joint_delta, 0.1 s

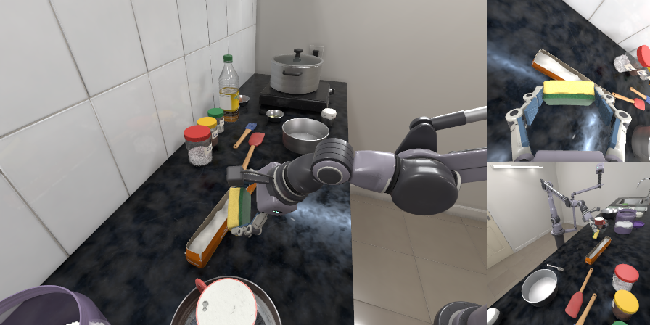R joints -42 -3 119 -10 51 -24, 384 299 131, 56 32 -77, 81 -43 41, 85. Camera 78 441 501, 72 -36 -60, -44 -90 0

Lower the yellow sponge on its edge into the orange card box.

R502540523526467621499
